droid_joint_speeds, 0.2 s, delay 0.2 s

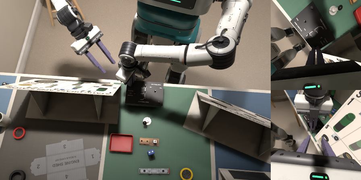R joints 69 85 -81 132 -78 42 -31, 378 -178 125, 26 64 -72, 93 -38 0, 50. L joints 99 -1 -108 88 -80 72 163, 394 -70 62, 0 0 -100, 97 -24 0, 7. Torso joints 393. Base. Camera 785 84 1023, -35 -12 -93, -31 95 0

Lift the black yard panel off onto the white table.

[0.00, 0.00, 0.00, 0.00, 0.00, 0.00, 0.00, 0.61, 0.00, 0.00, 0.00, 0.00, 0.00, 0.00, 0.00, 0.84, 0.000, 0.000, 0.000, 0.00]
